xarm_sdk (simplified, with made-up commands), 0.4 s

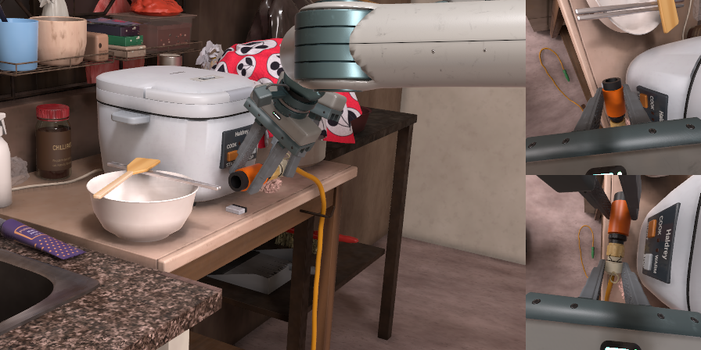R 791 -104 72, 24 24 -94, 97 -11 22, 32. L 801 3 72, 52 -8 -85, 85 -8 52, 38. Camera 112 1138 457, 48 -83 -27, -86 -51 5
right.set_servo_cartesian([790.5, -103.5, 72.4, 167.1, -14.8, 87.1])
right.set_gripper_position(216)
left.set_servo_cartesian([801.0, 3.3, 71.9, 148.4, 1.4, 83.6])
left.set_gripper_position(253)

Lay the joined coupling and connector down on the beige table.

right.set_servo_cartesian([790.5, -109.4, 72.1, 166.6, -14.5, 87.5])
right.set_gripper_position(0)
left.set_servo_cartesian([801.7, 9.5, 72.0, 149.0, 1.4, 84.0])
left.set_gripper_position(426)
